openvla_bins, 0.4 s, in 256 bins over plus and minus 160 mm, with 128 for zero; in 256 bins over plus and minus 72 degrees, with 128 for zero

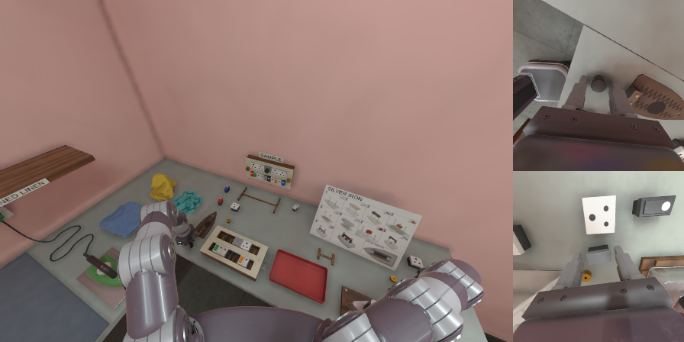R 691 519 735, 1 77 64, -29 61 -74, 58. L -358 392 920, 0 77 64, 16 -63 76, 42. Base. Camera 910, 0 -77 -64

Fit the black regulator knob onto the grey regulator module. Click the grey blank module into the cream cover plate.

128 130 129 128 128 128 86 128 130 129 128 128 128 0 128 128 128
